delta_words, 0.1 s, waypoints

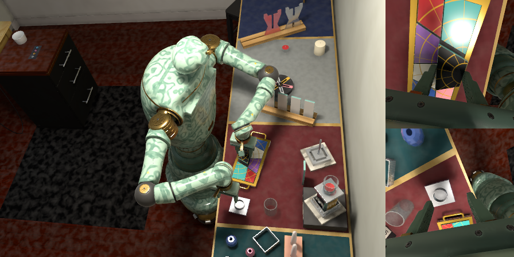R -107 1510 699, 1 100 0, -93 1 36, 65. L -20 1572 947, -1 100 1, -93 -1 37, 51. Base. Camera 1635, -14 81 57, 99 17 0

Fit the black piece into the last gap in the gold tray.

R away 1 L left 1 down 15 near 1 tipaway 0 close 6 B500500500
